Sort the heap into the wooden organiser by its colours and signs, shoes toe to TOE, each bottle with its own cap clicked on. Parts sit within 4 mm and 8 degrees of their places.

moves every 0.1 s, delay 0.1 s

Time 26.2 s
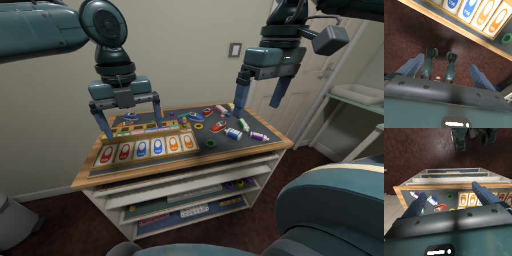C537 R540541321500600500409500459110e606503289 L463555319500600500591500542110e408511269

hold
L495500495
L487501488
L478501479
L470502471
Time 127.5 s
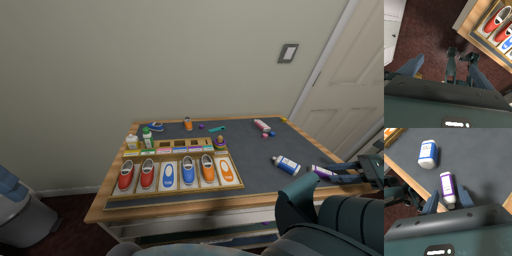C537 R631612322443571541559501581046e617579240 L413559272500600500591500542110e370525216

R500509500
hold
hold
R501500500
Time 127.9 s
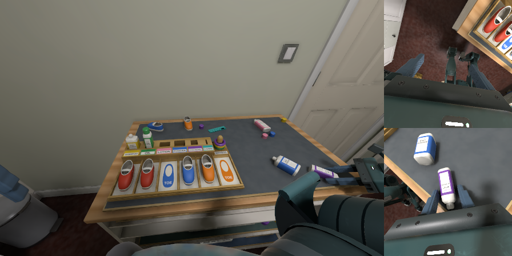C537 R631615322443571541559501581046e616580240 L413559272500600500591500542110e370525216

R501500500500500500493
R500500500
R499500500500500500493
R500500500500500500493
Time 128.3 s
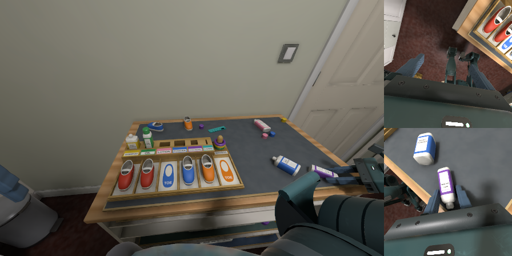C537 R631615322443571541559500581039e616580240 L413559272500600500591500542110e370525216

R500500500500500500493
R500500500500500500493
hold
hold
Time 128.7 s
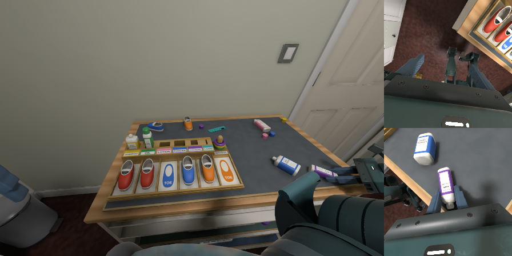C537 R631615322443571541559500581029e616580240 L413559272500600500591500542110e370525216

R500500500500500500493
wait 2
R500487500
R498474501501499499500
R487462504504496496500e502494496
R474458508508492491500e500497494
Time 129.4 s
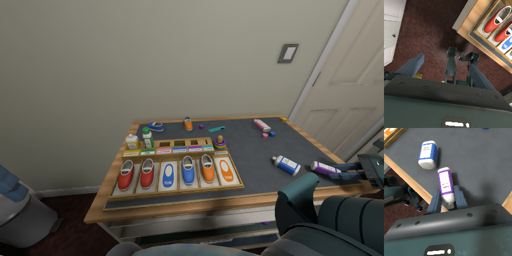C537 R630608322444571542558499581029e617578240 L413559272500600500591500542110e370525216

R460463512513488486500e497502493
R450471515517484483500e496506495
R444479517518482481500e496508499
R442484519518481480500e498506504
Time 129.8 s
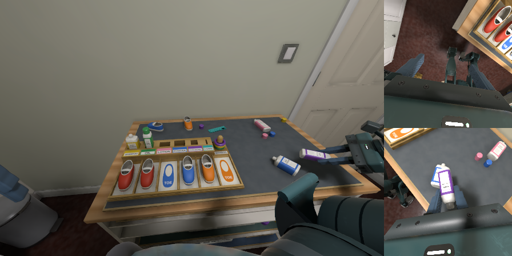C537 R613593329451574546538471588029e616578237 L413558272500600500591500542110e370525216

R441488519518481479500e500503508
R440490519517480478500e504499514
R440492518516480478500e508493521
R440493519515480477500e512487529
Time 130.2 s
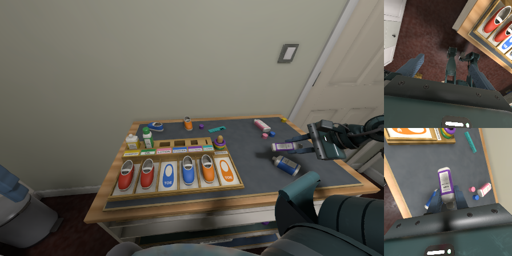C537 R588589337462576552499443582029e617580241 L413559272500600500591500542110e370525216

R440495519514480476500e514479540
R440495519514480476500e513471551
R440496519513480475500e511462562
R441497518512480475500e502453573
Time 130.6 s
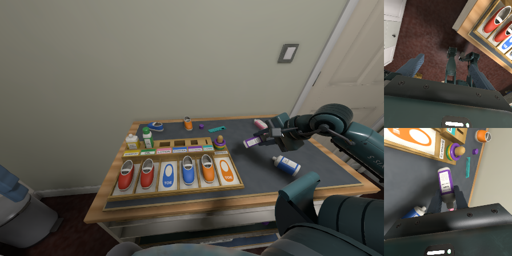C537 R562586346473577558454437563029e622571257 L413558272500600500591500542110e370525216

R442498518511481476500
R445498518510482476500
R445498518509482475500e461442581
R443499519508482474500e444452578
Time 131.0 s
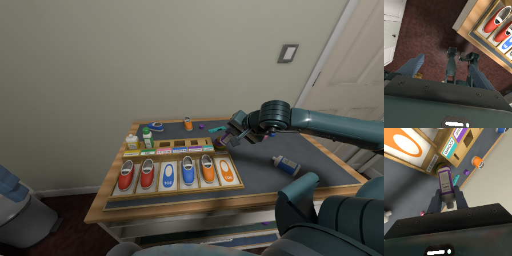C537 R538585354485575564419453536029e619548290 L413559272500600500591500542110e370525216

R441501518507482474500e433462569
R441501518507481474500e426466556
R448504515506483477500e432476540
R459506512504487481500
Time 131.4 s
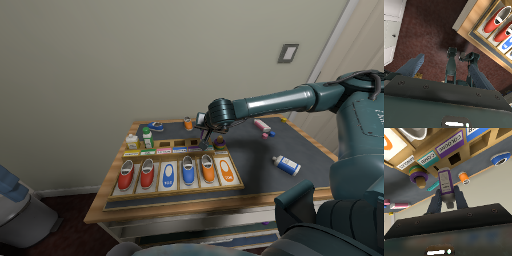C537 R513585362495573568401486508029e593530319 L413559272500600500591500542110e370525216

R476508507502492488500
R490509503
R498506501501499499500
hold
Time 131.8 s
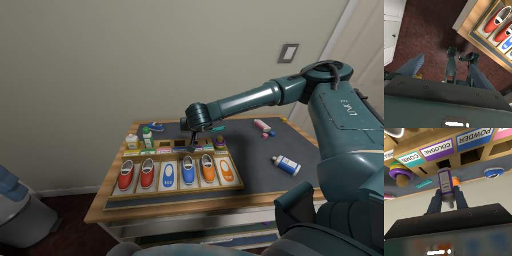C537 R504589365500571570400501498029e576527327 L413558272500600500591500542110e370525216

R500500499
hold
hold
R500502500500500501500
R499506499500499501500
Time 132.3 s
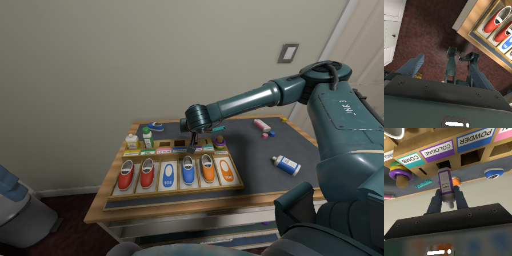C537 R504589365499571570400501498029e576527328 L413558272500600500591500542110e370525216

R499507499
R500506499
R500505500
R500505500
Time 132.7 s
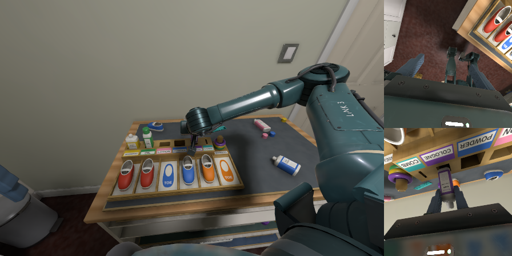C537 R504591365498571570400500497029e576528328 L413558272500600500591500542110e370525216

R500507500
R500509500
R500511500
R500512500
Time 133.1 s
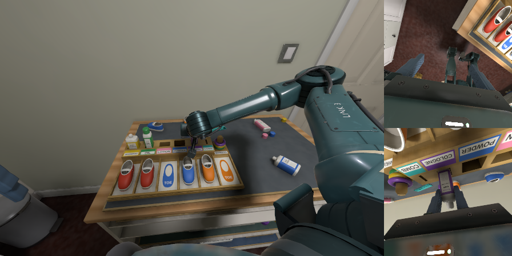C537 R504594365498571570400500497029e576530328 L413558272500600500591500542110e370525216

R500511500
R500509500
R500506500
R500504500
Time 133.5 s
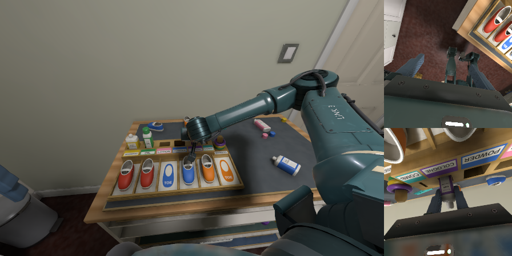C537 R504599365498571570400501497029e575532329 L413558272500600500591500542110e370525216

R500502500
hold
hold
R500500500500500500510
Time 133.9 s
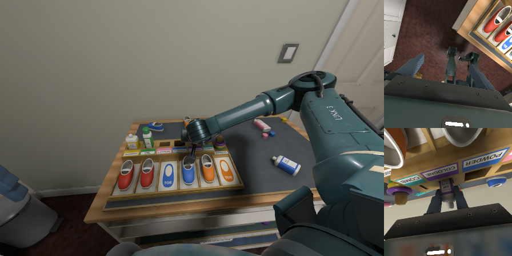C537 R504600365498571570400501497029e575532329 L413558272500600500591500542110e370525216

R499500500500500500507
hold
hold
hold
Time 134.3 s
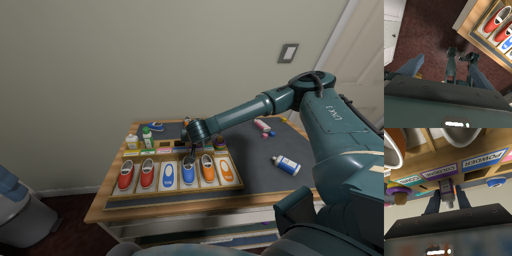C537 R504600365498571570400501497036e574532329 L413558272500600500591500542110e370525216

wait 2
R500486500
R502472501499501501500
R507469509495508504500
R514477518491515506508
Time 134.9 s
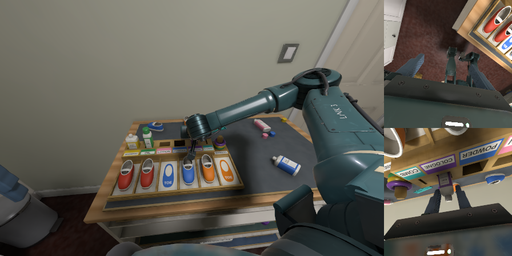C537 R504595365498571570400500497036e576530328 L413558272500600500591500542110e370525216

R519492527488522507500e505494497
R522507530487527508500
R524515531487530507500
R524519531488530505500
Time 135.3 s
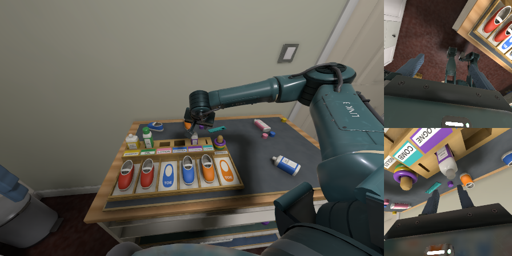C537 R512590375509582557405491528044e578528327 L413558272500600500591500542110e370525216

R523520531490531504500
R524521531492532502500
R524521530493532500500
R522520529494530499500
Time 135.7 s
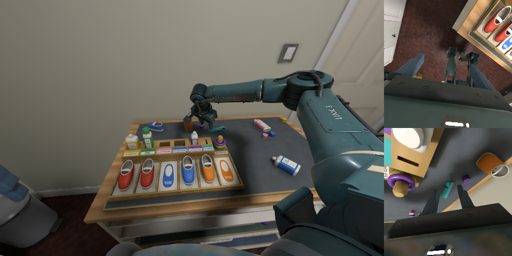C537 R523599388526590535428493569044e572533331 L413558272500600500591500542110e370525216

R518518525496525498500
R515516519498520497500
R509512512500512497500
R505508506500505498500
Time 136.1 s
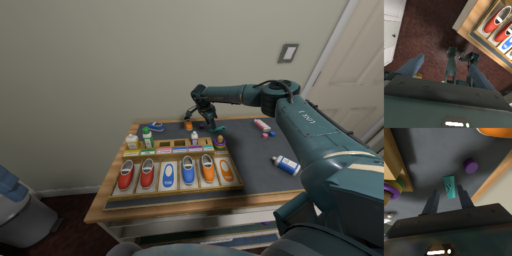C537 R531607398538591517459500591044e559540334 L413558272500600500591500542110e370525216

R502504502
hold
R500500501501500500500
hold
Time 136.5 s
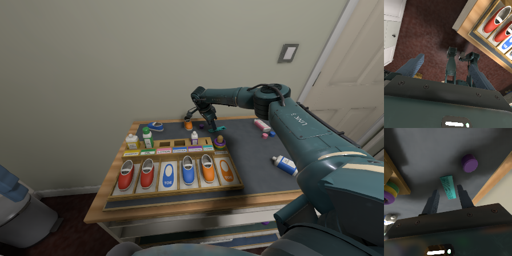C537 R532609399540590515463501593044e556541334 L413558272500600500591500542110e370525216

hold
R499504499
R498509499500501500500
R498512499
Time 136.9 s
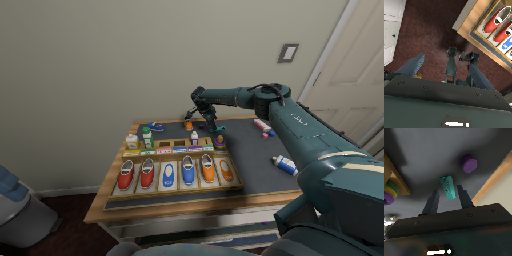C537 R532609399540590516463500593044e556542334 L413558272500600500591500542110e370525216

R499512500
R500511500
R500508500
R499504500
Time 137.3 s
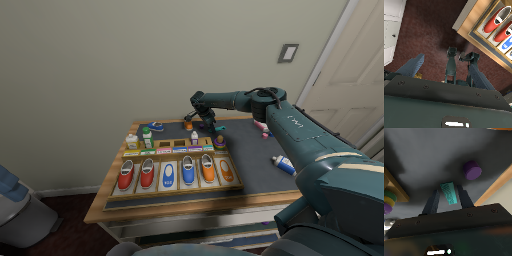C537 R532614399541590515464500593044e555544335 L413558272500600500591500542110e370525216

hold
hold
R501500500500500500493
hold
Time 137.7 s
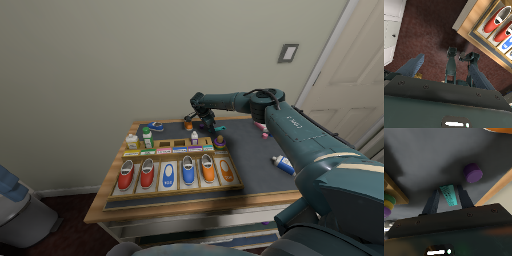C537 R532615399541590515464500593044e555545335 L413558272500600500591500542110e370525216

R500500500
R499500500500500500493
hold
R500500500500500500493
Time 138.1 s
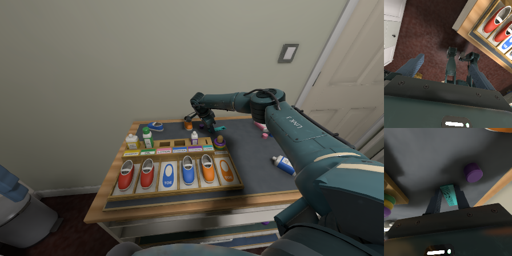C537 R532615399541590515464500593030e555545335 L413558272500600500591500542110e370525216

hold
R501500500500500500493
hold
R500500500
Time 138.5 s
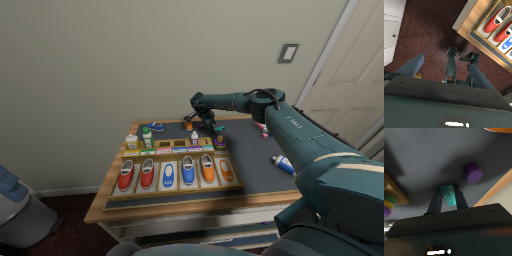C537 R532615399541590515464500593029e555545335 L413558272500600500591500542110e370525216

hold
hold
R500488500
R499477501500500503500
R495473507498501513500
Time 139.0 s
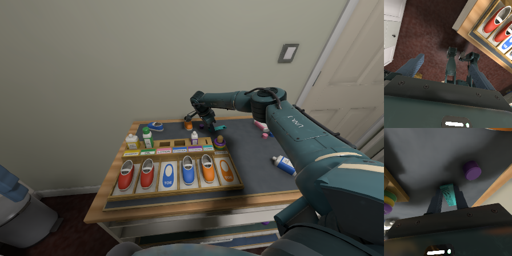C537 R532612399540590515464500593029e555544335 L413558272500600500591500542110e370525216

R491475512497503523500
R489476511496505530500
R489477504495505532500
R489476496494504533500
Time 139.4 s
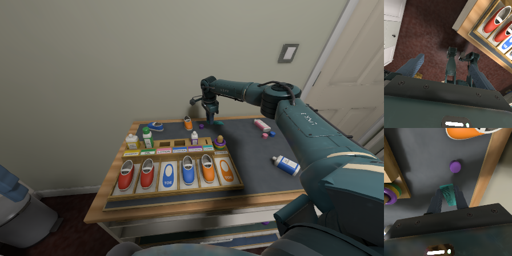C537 R528602403507599510471493595029e561541334 L413558272500600500591500542110e370525216

R489475489494504533500
R490473481493505533500
R492472473492504532500
R493471464491504532500e549508476
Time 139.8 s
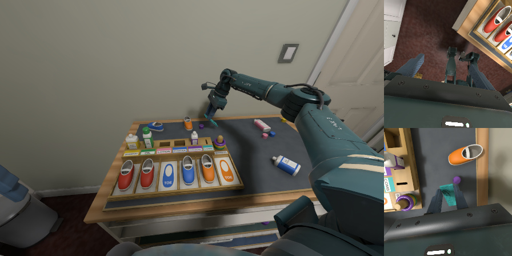C537 R523592397461592503482489598029e577543330 L413558272500600500591500542110e370525216

R494472457491503532500e551508472
R495476449490503532500
R496481445490502531500
R498489451491501525500
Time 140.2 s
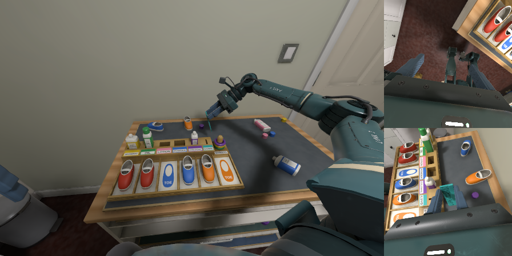C537 R520580378423564497491494599029e598546318 L413558272501600500591500542110e370525216

R499498462493500518500
R499504475496500511500
R500505487498500505500
R500504495
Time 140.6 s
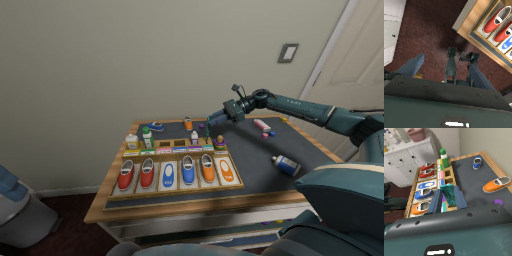C537 R520579364410543494493500600029e610549305 L413558272500600500591500542110e370525216

hold
hold
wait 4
R500501500
hold
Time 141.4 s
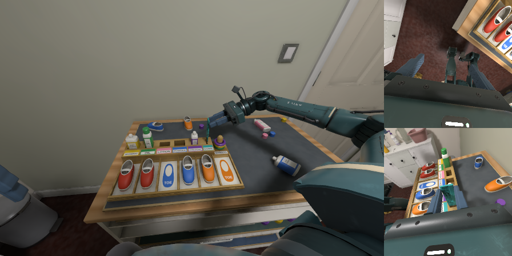C537 R520580364410544494493500600029e610549305 L413558272500600500591500542110e370525216

hold
hold
R499503499
R499505499
R500506500
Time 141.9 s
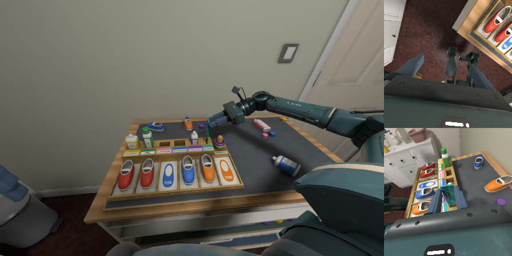C537 R520581364410544494493500600029e610549305 L413558272500600500591500542110e370525216

R500506500
R500506500
R500505500
R500507500
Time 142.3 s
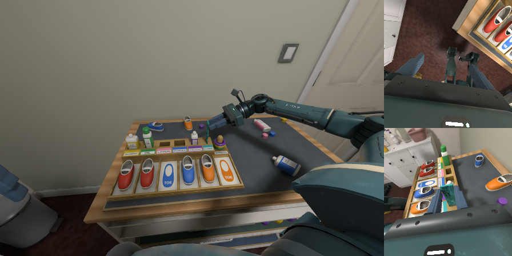C537 R519583364410544494493500600029e610550305 L413558272500600500591500542110e370525216

R500510500
R500512500500500501500
R500512500
R500511500
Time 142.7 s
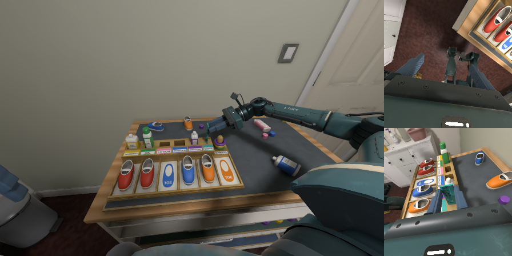C537 R520587364410543494493500600029e610551305 L413558272500600500591500542110e370525216

R500509500
R500505500
R500503500
hold
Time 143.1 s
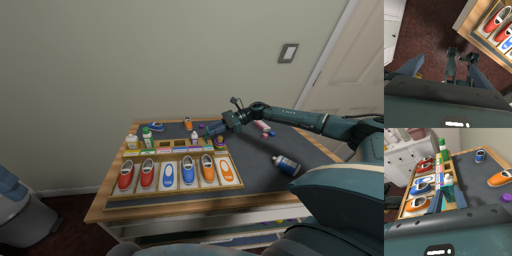C537 R520591364410543494493500600029e609551306 L413558272500600500591500542110e370525216

hold
hold
R500500500500500500511
hold
hold
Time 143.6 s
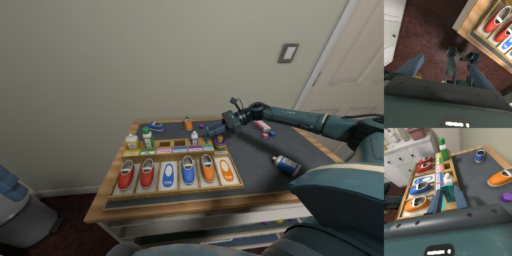C537 R520591364410543494493500600031e609552306 L413558272500600500591500542110e370525216

hold
hold
hold
hold
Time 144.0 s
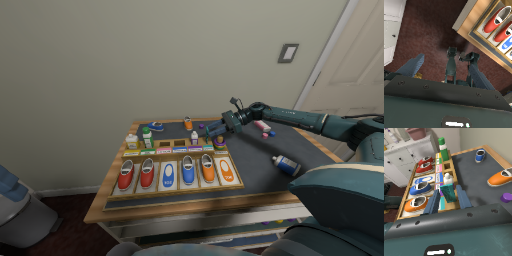C537 R520591364410543494493500600040e609552306 L413558272500600500591500542110e370525216

R500486500
R499473502500501499500
R494467511496506493500
R489470521491511486519
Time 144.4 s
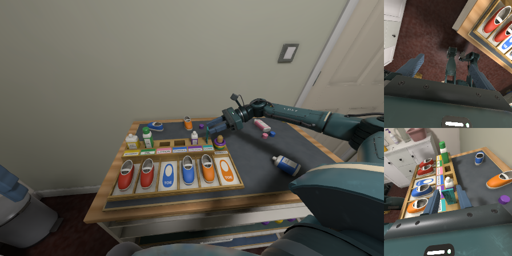C537 R519586364410543494494500600040e610550305 L413558272500600500591500542110e370525216

R484479530488517482500
R483490534488521481500e476485525 Le500500501
R483497535489524482500
R483500535490526482500
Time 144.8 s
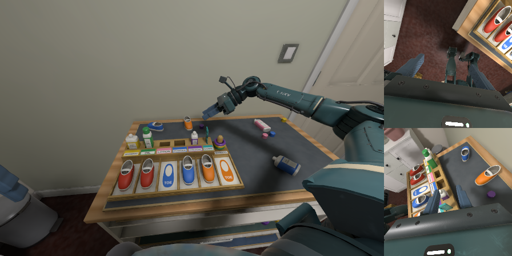C537 R514577376422563505518514597040e602546314 L413558272500600500591500542110e370525216

R483503534491527484500
R483504535493529485500
R484507535496530486500
R484509535498530488500
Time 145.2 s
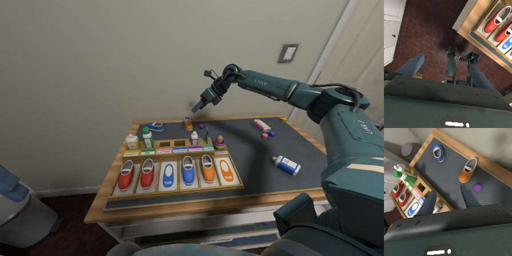C537 R507577391445580522557517580059e588539324 L413559272500600500591500542110e370525216

R485514535500531490500
R485520534501531491500
R486532531503528492500
R487543527504525494500
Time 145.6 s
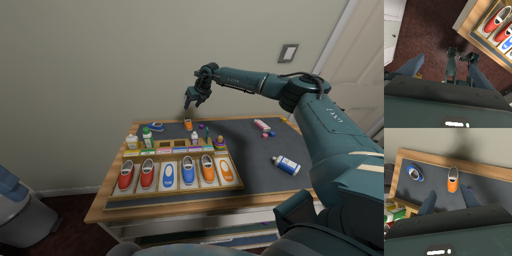C537 R501582406472587540588506548059e570535331 L413559272500600500591500542110e370525216

R492544519503517496500
R496539510502509498500
R499527504501504500500
R500517501501502500500e497504500
